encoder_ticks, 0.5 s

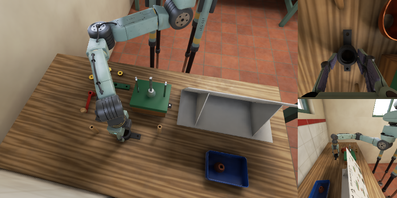R joints 61 89 -84 91 89 -96 -59, 760 -149 42, 0 0 -100, -100 2 0, 56. Torso joints 614. Base. Camera 932 11 725, -45 -11 -89, -19 98 -2
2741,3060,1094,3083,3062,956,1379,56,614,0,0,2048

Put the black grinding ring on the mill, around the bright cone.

2741,3067,1104,3081,3069,946,1379,47,614,0,0,2048
